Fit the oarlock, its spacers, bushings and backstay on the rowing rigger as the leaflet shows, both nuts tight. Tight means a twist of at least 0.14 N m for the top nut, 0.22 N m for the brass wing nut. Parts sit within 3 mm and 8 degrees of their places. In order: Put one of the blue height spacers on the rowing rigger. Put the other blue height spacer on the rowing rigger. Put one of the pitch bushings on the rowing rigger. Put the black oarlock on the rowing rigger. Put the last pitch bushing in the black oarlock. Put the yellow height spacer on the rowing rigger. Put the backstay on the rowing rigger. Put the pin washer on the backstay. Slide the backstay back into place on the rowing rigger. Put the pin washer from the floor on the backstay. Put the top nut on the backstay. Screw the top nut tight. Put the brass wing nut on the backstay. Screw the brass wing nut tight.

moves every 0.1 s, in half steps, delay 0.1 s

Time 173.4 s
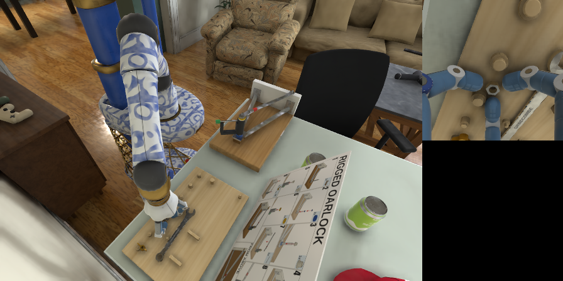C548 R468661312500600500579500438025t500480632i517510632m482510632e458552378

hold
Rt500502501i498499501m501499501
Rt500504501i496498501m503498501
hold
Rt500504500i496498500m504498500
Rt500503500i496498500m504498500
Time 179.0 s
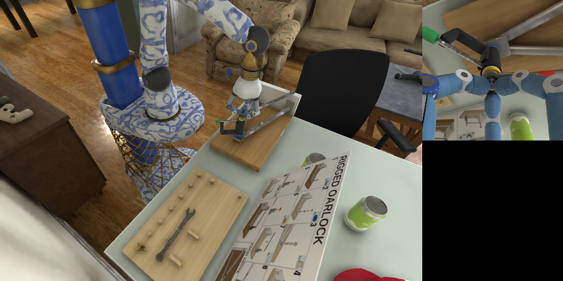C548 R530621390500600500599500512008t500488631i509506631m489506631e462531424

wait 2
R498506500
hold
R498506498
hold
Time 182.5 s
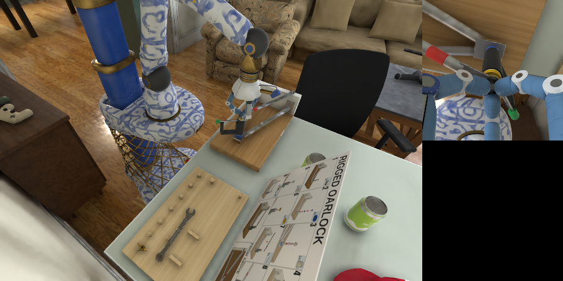C548 R529622389500600501412501453007t500488630i509506631m489506630e463531425

R504506501498600502500
R504506501498594500500t500504498i492494493m508495495
R504506501500564500500t500501500i497498498m503498499
R504506501500530500500t500499500i500499500m500499500
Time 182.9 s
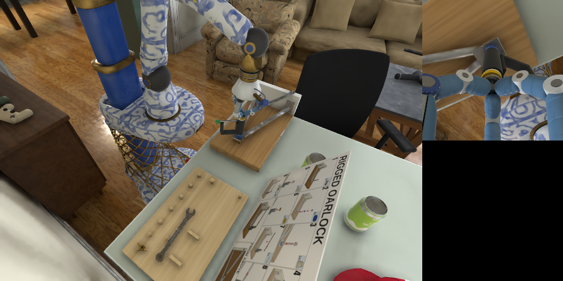C548 R529622389501600500401501512008t500488630i509507631m489506630e463531426

R504506499500512500500t500498500i501500500m499500500
Rt500498500i502501500m498501500
R502504500t500497500i502501500m498501501
Rt500497500i502501500m498501500
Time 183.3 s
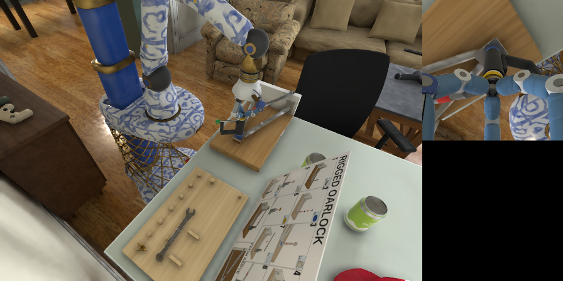C548 R530623389501600500402501520013t500486631i511508631m487507630e463531425

Rt500498500i502501500m498501500
hold
R500500502m501500500
R497502505t500499501i502501501m500500501
R497502505500476500500i503500501m499501502
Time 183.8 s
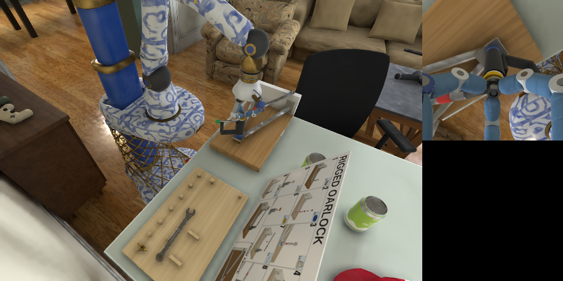C548 R530623390501600500402501520016t500484630i513509631m485508630e463531425

R498500502500434500500t500498502
R500500500500404500500i502500501
R500500500500396500500
R500500500500396500500
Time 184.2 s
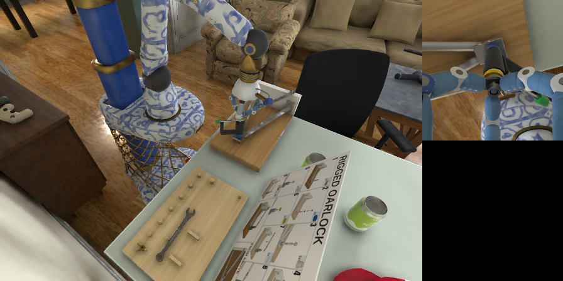C548 R529623390500600500403500477019t500482632i515509632m485509632e463531426

R500500498502396500500
R500500498502398500500
R500500500502396498500e494500493
R500500500502396498500
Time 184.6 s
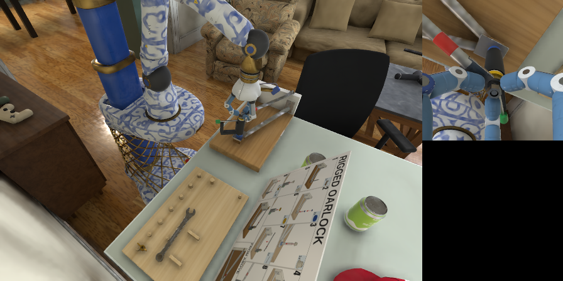C548 R529623390500600500448500414020t500482633i516509633m485509632e463531425

R500498500500396500500
R500500502500396500500
R500500500502398500500
R500500498502396500500
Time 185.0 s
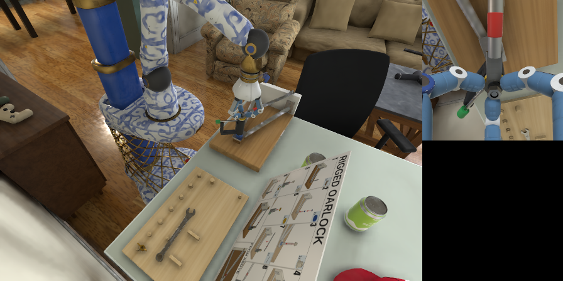C548 R529623390500600500526500403020t500482633i516509633m485509632e462531424

R500500500500396498500
R500500500500396498500
R500500500500396500500
R500500500500396500500
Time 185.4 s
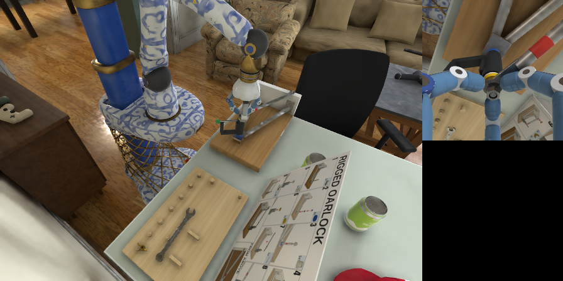C548 R529623390500600500592500460020t500482633i516509633m485509632e462531424

R500498500502396500500
R500498500502398500500
R500500500500398500500
R500500500500396500500
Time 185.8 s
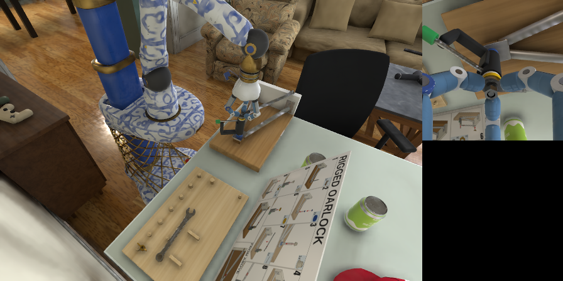C548 R529623390500600500596500528020t500482633i516509633m485509632e462531424

R500500500500396498500
R500500500500396498500
R500500500500396500500
R500500500500396500500t500505500i496498500m504498500
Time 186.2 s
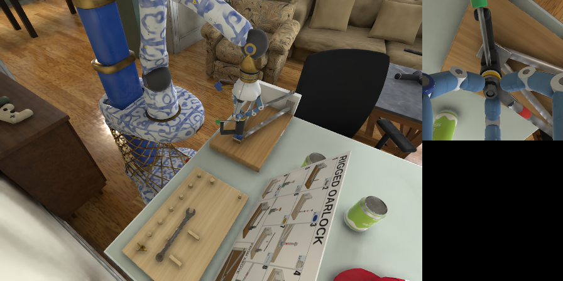C548 R529623390500600500547500588020t500482633i516509633m485509632e461531424

R500500500502396500500
R500498500500420500500t500505500i496497500m504498500
R500500500500462498500t500499500i496497500m504497500
Rt500501499i498499499m502499499
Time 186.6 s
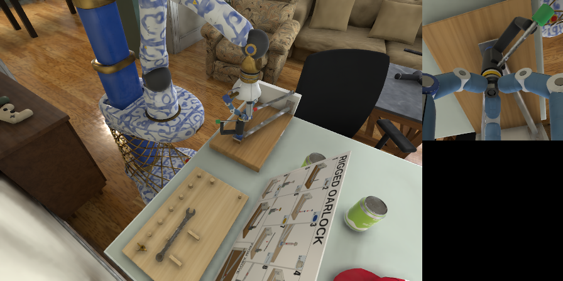C548 R529623390500600500476500597013t500486633i512507633m488507632e462531423

Rt500507495i491495493m509495493
Rt500514490i485492486m515492486
Rt500515489i483490484m517490484
R500498500500508500500t500512492i487492489m513493489
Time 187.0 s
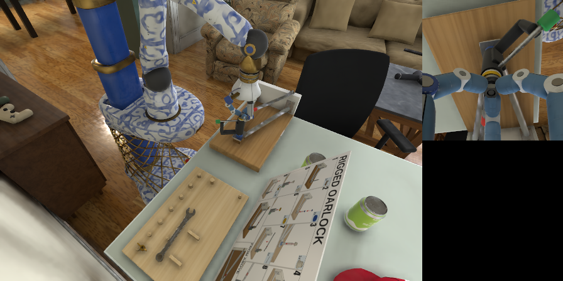C548 R529623390501600500472500596010t500486633i511506632m490506632e461531423

R500498502500544502500t500510493i490493491m511494491
R500500502500584502500
R500500500500600500500i489493491
R498500500498604500500t500511492i487492489m512492490
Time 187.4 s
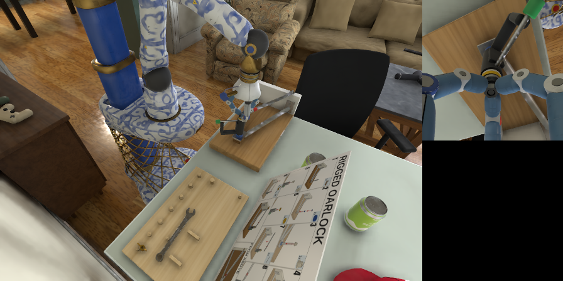C548 R529623390500600500505500600010t500486633i511506632m490506632e462531423

R498500500498604502500t500513491i486491488m514491488
R500500500500604502500i486491487
R498500502500604500500
R498500502500604500500
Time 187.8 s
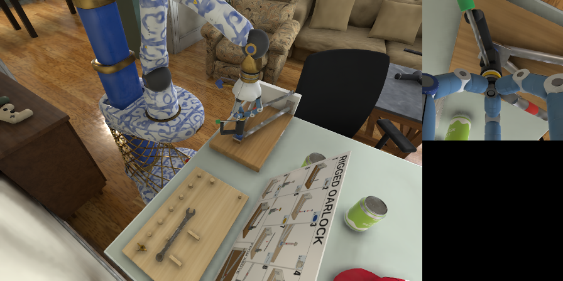C548 R530623390500600500575500566010t500486633i511506632m489506632e462531424

R498500502500602500500
R498500502500602502500
R498500502500604502500
R498500502500604500500
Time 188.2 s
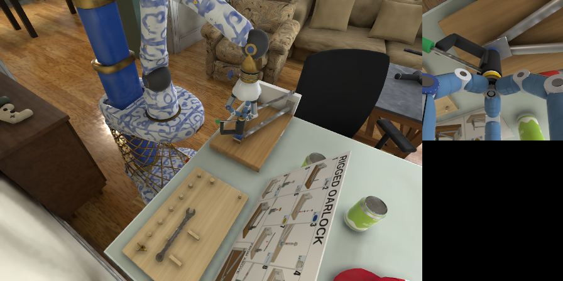C548 R530623390500600500599500483010t500486633i510507632m489506632e463531424

R498500502498604500500t500512491i487490488m514491488
R498498502500604502500
R499500504500604500500
R497500505498604500500
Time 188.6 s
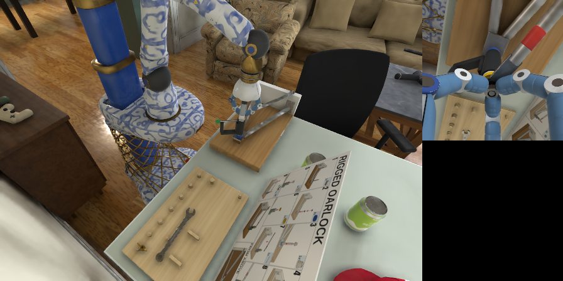C548 R530623390500600500564501423010t500486633i510507632m489507632e463531424

R499498504500602500500
R499498504500604500500
R499500504498604502500
R499500504498602502500
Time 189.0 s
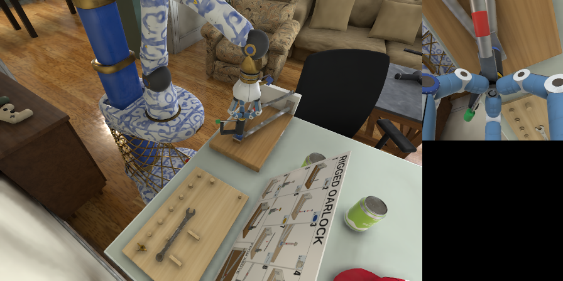C548 R529623390500600500480500402010t500487632i511507632m490507632e463531425

R499498504500602500500
R499498504500604500500
R501500504498604500500e495500497
R501500504498604500500
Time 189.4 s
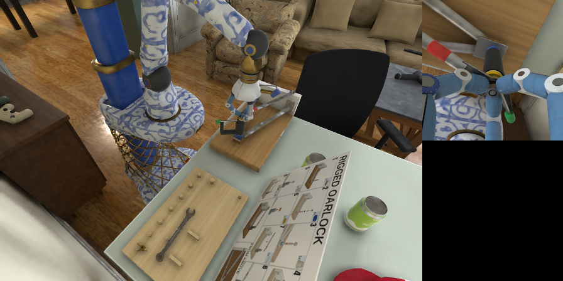C548 R529623390500600500416500445010t500487632i512506632m490507632e463531425

R500498502500604500500t500511492m512489489
R500500502500596500500t500509494i489493492m509492492
R500500502500564502500t500503498i496498498m503497498
R500500502500530502500t500499500i500501500m499500500
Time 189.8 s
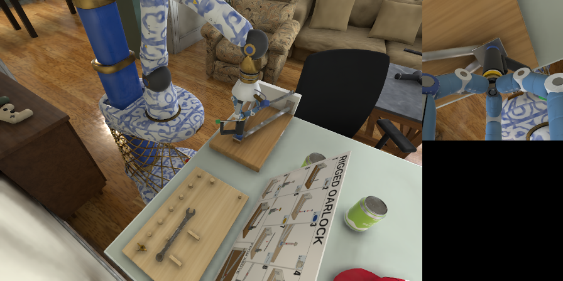C548 R529623390501600500400501510010t500486633i512506632m490507632e462531425

R500500502500510500500i501501500m499501500
Rt500497500i502501500m498501500
Rt500497500i502502500m497502500
R500500500498500500500t500496500i503502500m496502500
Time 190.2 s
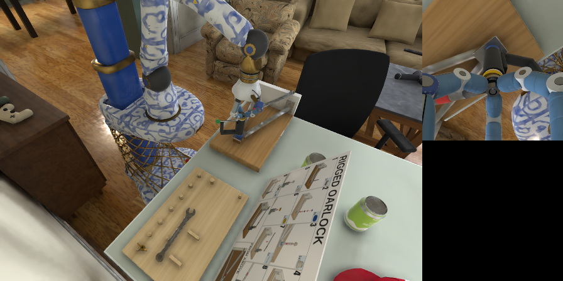C548 R529623390500600501403500523013t500485633i514507633m490508632e463531425

Ri502502500
R500498500500500500500
R500498500500492500500
R500500500500458500500m499500500
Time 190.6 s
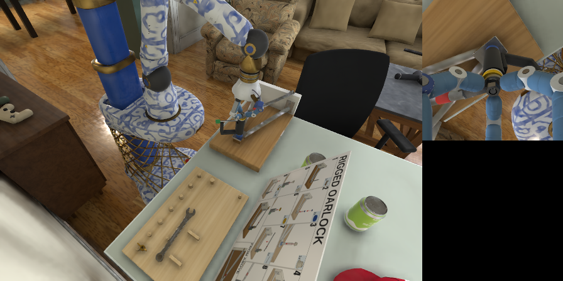C548 R529623390500600500403500523020t500481633i516509633m486510632e462531425

R500500500502420500500
R500500500502402500500m499500501
R500500500500400498500m499500501
R500500500500400498500
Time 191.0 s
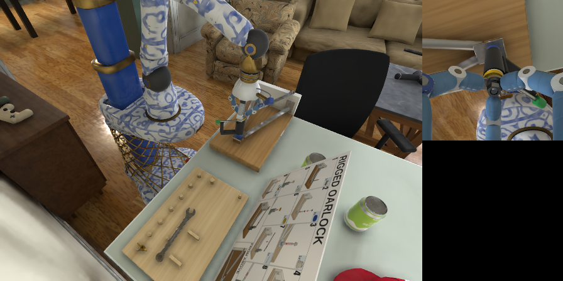C548 R529623390500600500404500473021t500481633i516509633m485510632e463531425

R500500500502400500500
R500500500502398500500
R500500500500398500500
R500498500500400500500
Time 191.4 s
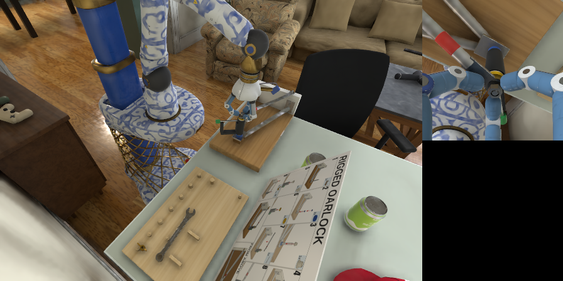C548 R529623390500600500459500409021t500481633i516509633m485510633e462531425

R500500498502400500500
R500500500502400500500
R500500500500400498500
R500500500500400498500
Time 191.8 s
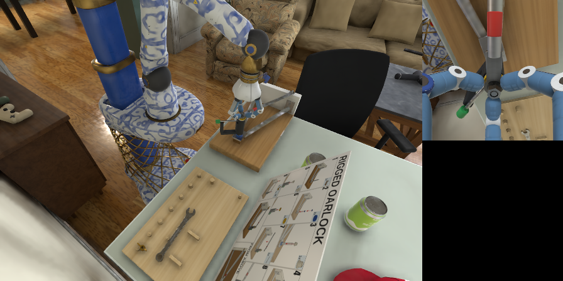C548 R529623390500600500526500403021t500481633i516509633m485510633e462531424

R500500500502400500500
R500500500500400500500
R500500500500400500500m499500500
R500498500500400500500
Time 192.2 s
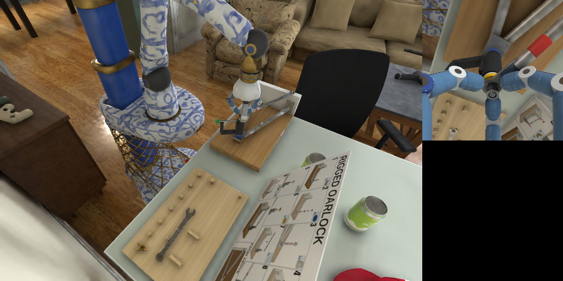C548 R529623390500600500586500449021t500481633i516509633m485510633e462531424

R500500500502400500500
R500500500502400500500
R500500498500400500500
R500500500500398498500
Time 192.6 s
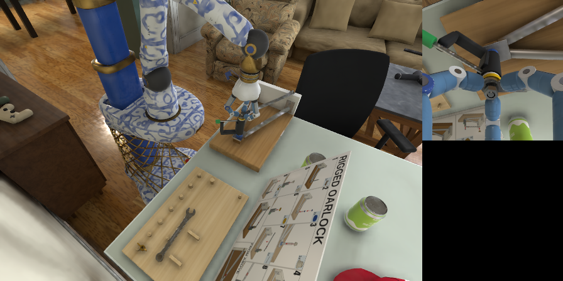C548 R529623390500600500597500523021t500481633i516509633m484510633e462531424

R500500502500398498500
R500498500500400500500
R500498500500400500500
R498500502500400500500m503501499
